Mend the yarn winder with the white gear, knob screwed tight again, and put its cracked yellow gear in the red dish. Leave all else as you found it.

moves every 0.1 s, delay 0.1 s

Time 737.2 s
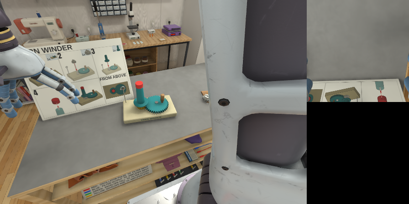C544 R425563311500600500406500466126t518426647i518574647m482574647r482426647e508475274

hold
R504499503500502500500t500504500i500496500m500496500r500504500
R511499508500506500500t500507500i500493500m500493500r500507500
R519498513500511500500t500510500i500490500m500490500r500510500
R526497517500514500500t500510500i500490500m500490500r500510500
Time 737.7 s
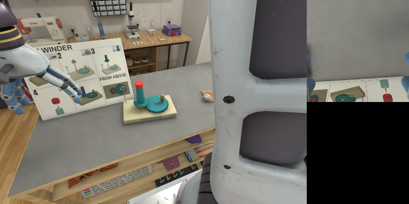C544 R431562315500600500403500477114t518435647i518565647m482565647r482435647e511474274

R530496520500516500500t500509500i500490500m500490500r500510500
R532495521500517500500t500507500i500490500m500490500r500510500
R532496522500517500500t500505500i500489500m500489500r500511500
R533496522500517500500t500505500i500489500m500489500r500511500
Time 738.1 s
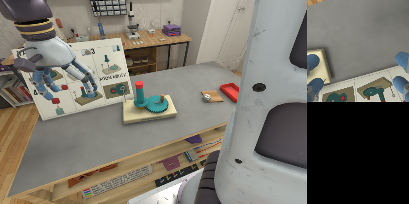C544 R444561325499600499400499502092t518444647i518552647m482552647r482448647e519472273

R533496522500517499500t500506500i500489500m500489500r500511500
R533495522501517499500t500507500i500489500m500489500r500511500
R532496523501518499500t500508500i500489500m500489500r500511500
R532496522500518500500t500508500i500489500m500489500r500511500
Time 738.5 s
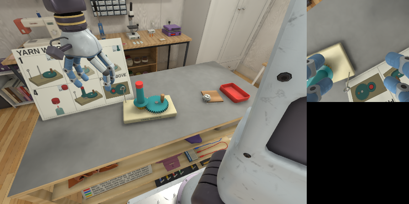C544 R457559333500600500403500525073t518452647i518541647m482541647r482459647e525471272

R532497522500517500500t500509500i500488500m500488500r500512500
R533495522500517499500t500509500i500488500m500488500r500512500
R533495522500518499500t500509500i500489500m500489500r500511500
R532496522501518500500t500509500i500494500m500494500r500506500
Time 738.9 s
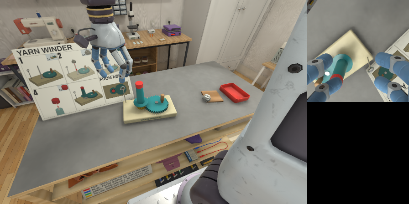C544 R473557344499600499415500553046t518464647i518526647m482526647r482474647e529471272

R531496521501516500500t500510500i500496500m500496500r500504500
R529496520500515499500t500511500
R525497517500514499500t500505499i500491498m500491498r500509498
R519498513500511499500t500516494i500475490m500475490r500525490
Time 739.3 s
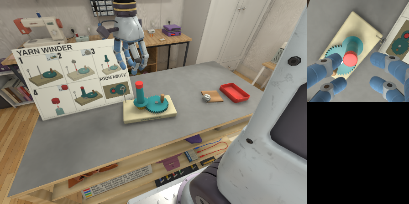C544 R484555351500600500427500569032t518474647i518522647m482522647r482478647e531471272

R512499508500506500500t500503500i500501500m500501500r500499500
Rt500500501
hold
R500500500501500499500
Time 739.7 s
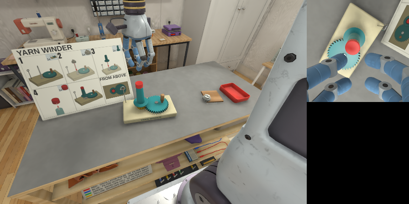C544 R487555353499600499431500573027t518478646i518521646m482521646r482479646e532471273

Ri500502500m500502500r500498500
R500500500500500500500
R499504498500503500500
R499510496500508500500
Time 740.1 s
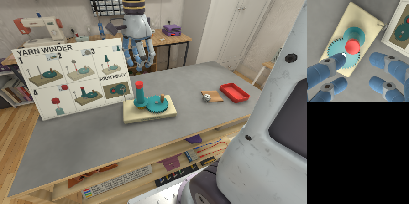C544 R487556353500600500433500574030t518477647i518523646m482523646r482477646e532471272

R498516494500512500500
R498519493500514500500
R498519492500513500500
R499516493500512501500
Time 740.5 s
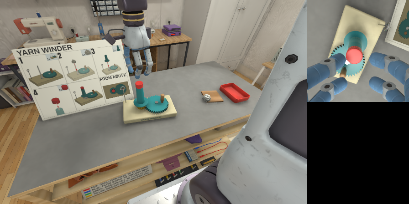C544 R486563350500600500448500585030t518477647i518523646m482523646r482477646e531471272

R499510496500521501500
R499504498500536500500
R500501500500546500500
R500500500500549500500
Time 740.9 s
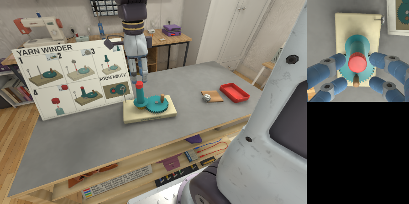C544 R486566349500600500493500600030t518477647i518523646m482523646r482477646e531471272

R500500500500550500500
R500500500500550500500
R500500500500550500500
R500500500500550500500
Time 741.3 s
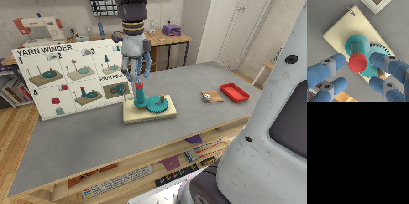C544 R486566349500600500570500571030t518477647i518523646m482523646r482477646e531471272

R500500500500550501500
R500500500500550501500
R500500500500549500500
R500500500500549500500
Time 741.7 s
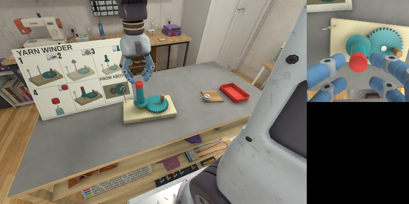C544 R486566349500600500600500505030t518477647i518523646m482523646r482477646e531471272

R500500500500550500500
R500500500500550500500
R500503500500540500500
R500508500500525500500
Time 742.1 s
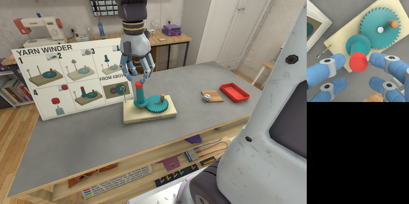C544 R486566349500600500585500448030t518477647i518523646m482523646r482477646e531471272

R500512500500516500500
R500512500500513500500
R500508500500509500500
R500504500500504500500
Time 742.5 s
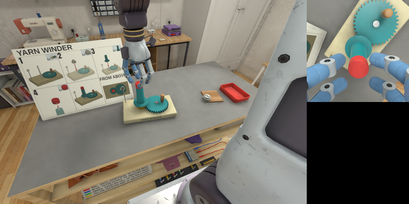C544 R486571349500600500573500432030t518477647i518523646m482523646r482477646e530471274

hold
hold
R500500500500501500500
R500504500500505500500
R500508500500508500500
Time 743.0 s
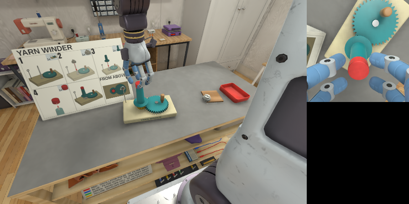C544 R486572349500600500570500429030t518477647i518523646m482523646r482477646e530471274

R500506500500506500500
hold
hold
Rt500502500i500499500m500499500r500501500
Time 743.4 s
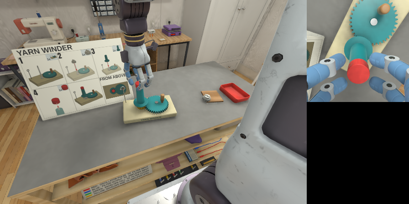C544 R486573349500600500566500425030t518477647i518523646m482523646r482477646e530471275

R500500500500499500500t500505500i500495500m500495500r500505500
hold
Rt500505500i500495500m500495500r500505500
Rt500505500i500495500m500495500r500505500
Rt500505500i500495500m500495500r500505500
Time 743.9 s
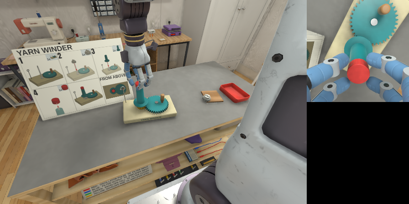C544 R486574349500600500567500426018t518484647i518517646m482517646r482483646e530471275

R500501500t500505500i500495500m500495500r500505500
Rt500505500i500495500m500495500r500505500
Ri500495500m500495500r500505500
Rt500508497i500488495m500488495r500512495
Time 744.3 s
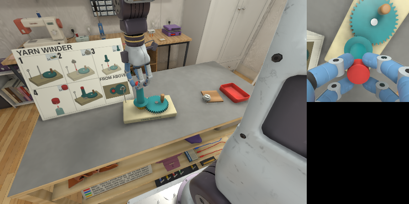C544 R486574349500600500567500426008t518489647i518513647m482512647r482488647e530471275

Rt500516491i500476487m500477487r500524487
Rt500513493i500479489m500481490r500520489
R500499500500496500500t500514493i500480490m500480489r500519490
R500498500500477500500t500515492i500479489m500477488r500519490
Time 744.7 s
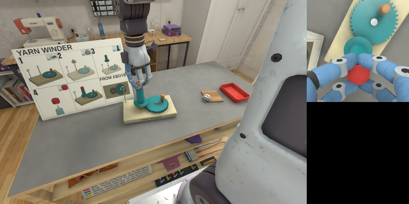C544 R486574349500600500569500427000t519493645i518506644m482508644r482494644e530471275

R500498500500457500500t499518491i500476487m500474486r500523488
R500498500500448500500t499515492i500477487m500477487r500522488
R500497501500449500500t498511494i500478488m500482489r500521489
R500497501500467500500t498505498i500482492m500489494r500517492
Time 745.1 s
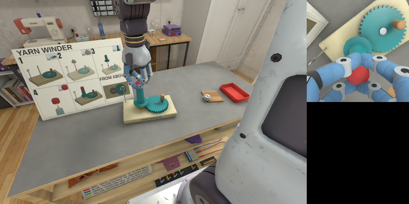C544 R486574349500600500598500479000t520500642i518508645m482500643r482493645e530471275

Rt498501499i500486494m500495497r500513494
Rt498499501i500490496m500498499r500510496
Rt498497501i500493497m500501500r500507497
R499498501501496500500t498496502i500496499m500503501r500504499
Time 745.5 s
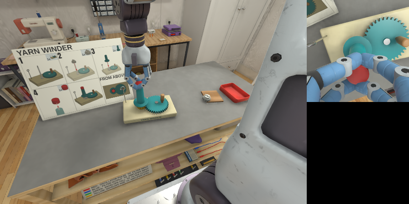C544 R486574349500600500600500498000t520499644i518509646m482501643r482492646e530471275

R500498501501478500500t498496501i500497499m500504501r500502499
R500498500500458500500t498495502i500498500m500505502r500501500
R500499501500449500500
R500499501500448500500i500499500m500504501r500499500
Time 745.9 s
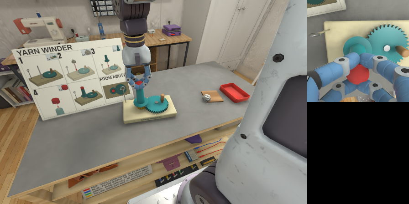C544 R486574349500600500592500539000t520495645i518508646m482504645r482493645e530471275

R500499500500448500500t499498501
R499499500500448500500t499498501i500501500r500499500
R499499500500448500500m500504501
R500499500500448500500t499498501i500499500m500502501
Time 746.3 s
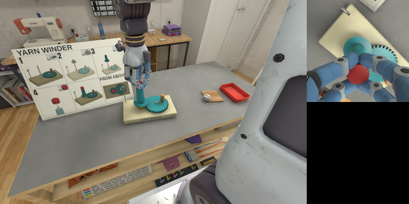C544 R486574349500600500539500592000t519494646i518509646m482506645r482492646e530471275

R500499501500448500500i500499500m500502501
R500499501500447499500
R500499500500447499500
R500500500500448500500r500501500
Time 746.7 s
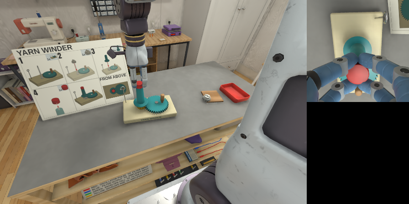C544 R486574349500600500453500588000t519493646i518508646m482507646r482491646e530471275

R500500500500448500500
R500499500500448500500
R500499500500448500500
R500500500500452500500
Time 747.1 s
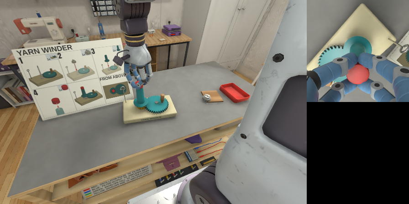C544 R486574349499600500408500539000t519493646i518508646m482507646r482491646e530471275

R500500500500469499500
hold
hold
hold
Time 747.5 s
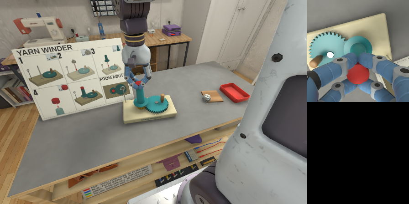C544 R486574349500600500400500503000t519493646i518508646m482507646r482492646e530471275

R500500500500478500500
R500500500500457500500
R500499500500449500500
R500499500500448500500
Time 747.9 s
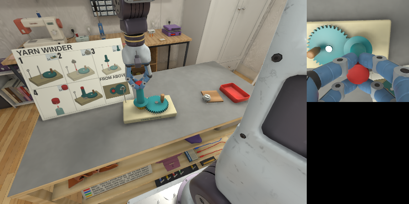C544 R486574349500600500407500463000t519493646i518508646m482507646r482492646e530471275

R500500500500448500500
R500500500500448500500
R500500500500448500500
R500500500500448500500
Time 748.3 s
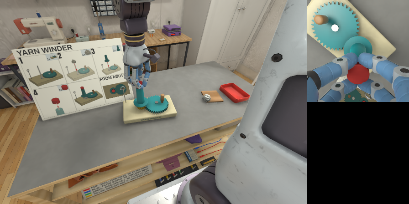C544 R486574349500600500469500405000t519493646i518508646m482507646r482492646e530471275

R500500500500448500500
R500500500500451500500t499498500
R500500500500470500500t499496500i500502500m500504501r500498500
R500500500501491500500t500492500i500506500m500508501r500494500
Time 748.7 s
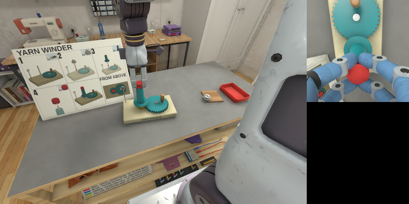C544 R486574349500600500532500405001t519492646i518508646m482507646r482492646e530471275

R500499500501503500500t500491501i500509501m500511501r500491501
R500499499500511500500t500492501i500509501m500511501r500492501
R500500500500528500500t500496500i500506500m500507500
R500500500500545500500m500503500
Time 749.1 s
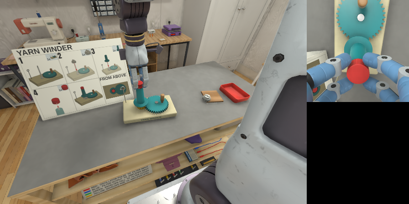C544 R486573349500600500512500401019t519482647i518517647m482518647r482483647e530471275

R500500500500553500500i500501500
R500500500500555500500m500499500
R500500500500555501500
R500500500500555501500
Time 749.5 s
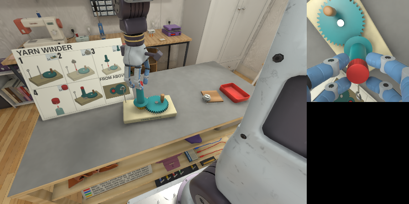C544 R486573349500600500445500416021t519482646i518519647m482518647r482482647e530471275

R500500500500554500500
R500500500499554500500
R500500500500555501500
R500500500500555500500
